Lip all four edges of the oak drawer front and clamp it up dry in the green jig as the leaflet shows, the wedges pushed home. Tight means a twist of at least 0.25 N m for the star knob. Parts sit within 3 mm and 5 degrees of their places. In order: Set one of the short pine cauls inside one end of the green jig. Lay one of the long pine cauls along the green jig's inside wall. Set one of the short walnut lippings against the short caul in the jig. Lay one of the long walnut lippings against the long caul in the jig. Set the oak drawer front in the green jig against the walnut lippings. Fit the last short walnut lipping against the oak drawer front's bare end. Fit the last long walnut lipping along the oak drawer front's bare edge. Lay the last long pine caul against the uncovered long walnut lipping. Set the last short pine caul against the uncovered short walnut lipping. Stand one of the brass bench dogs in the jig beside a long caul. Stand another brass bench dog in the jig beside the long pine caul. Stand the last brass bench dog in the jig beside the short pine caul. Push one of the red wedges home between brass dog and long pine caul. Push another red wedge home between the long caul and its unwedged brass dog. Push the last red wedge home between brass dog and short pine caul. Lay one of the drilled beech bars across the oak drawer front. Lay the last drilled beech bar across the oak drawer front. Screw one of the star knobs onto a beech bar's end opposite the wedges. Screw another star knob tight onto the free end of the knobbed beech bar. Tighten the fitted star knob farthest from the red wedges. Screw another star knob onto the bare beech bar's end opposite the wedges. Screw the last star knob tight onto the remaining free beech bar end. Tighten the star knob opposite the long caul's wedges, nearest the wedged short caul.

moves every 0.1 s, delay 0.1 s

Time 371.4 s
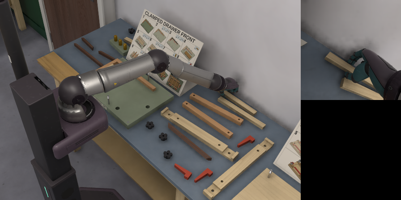C545 R596854613514598513573481565033t515523624i524570626m506571625r490540566l479539560e504756559

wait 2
Rt500505500i500494500m500495500
R499500499
R499501499i500493500m500495500
Rt499504500i500493499m500495500
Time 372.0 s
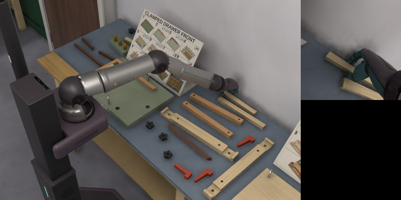C545 R596855613514598513573481565025t516527624i524566626m506567625r490540566l479539560e504757559

Rt499499500i500499499m500495500
Rt500503499i499496499m500499499
Rt501511497i498493498m500497498r500500498l500500498
Rt501517495i498490497m500495497r500500497
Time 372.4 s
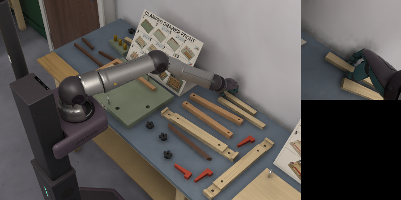C545 R596855613514598513573481565023t515526624i524564626m506564626r490540566l479539560e504757559

Rt501518495m500493497l500500497
Ri499490497r500500497
Rr500500497l501500498
R499498499l501501498
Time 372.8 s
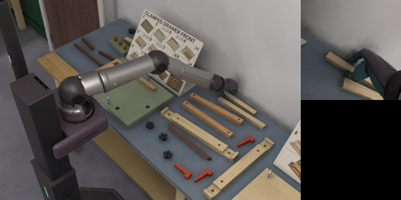C545 R596855613514598513573481565021t515528624i524563625m507564625r491540563l479540557e504757559

R499486499r500500497l501501498
R499471499500500500500l500500498e497476501
R498455499t502517495r499500497l500500498e495463502
R496446499e492456502
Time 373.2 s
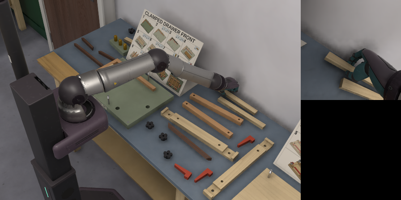C545 R596851613514598513573481565021t515528624i524563625m507564625r491540559l479540554e504754559

R494442498r500501498l500501498e488453503
R492440498e485452504
R487440497e482451504
R483440496t503517495r499502499l500501499e479450502
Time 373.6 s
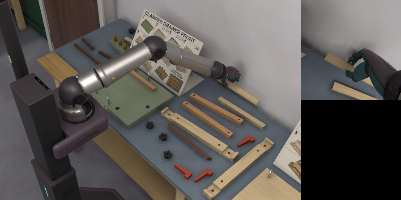C545 R595833613514598513573481565021t515528624i524563625m507564625r490541557l479541552e501738559

R477442494e475448499
R470445493e472447496
R459453492e469446490
R450463489e469447482
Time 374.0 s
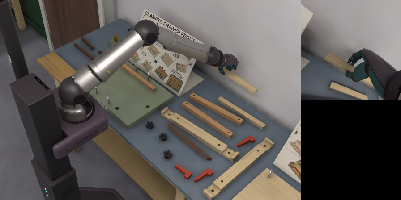C545 R588813612515598513573481565021t515528624i524563625m507564625r490542556l478542551e493719558

R442477488500501501500e474452470
R439491486
R446502488
R457507490499500501500
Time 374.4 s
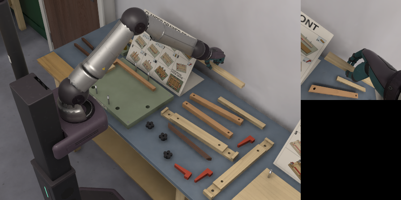C545 R570803608514598513574481564021t515528624i524563625m507564625r490542556l478542551e484702548

R467507493
R470506495
R468507496
R456511496
